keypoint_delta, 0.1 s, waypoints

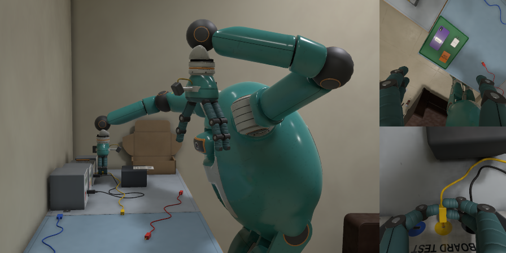R -389 428 1946, 1 100 1, 13 1 -99, 5, tips 0 -13 130, 12 7 129, -12 11 131. L 26 132 982, 0 100 0, -63 0 77, 126, tips 0 75 145, 12 -74 147, -12 -74 147. Base. Camera 1224, 0 10 99, 100 -1 0

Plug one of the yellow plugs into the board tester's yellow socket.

R484500498500500495499500505t500524481i500482489m500478485 L500500500502500500500499499 B500500500
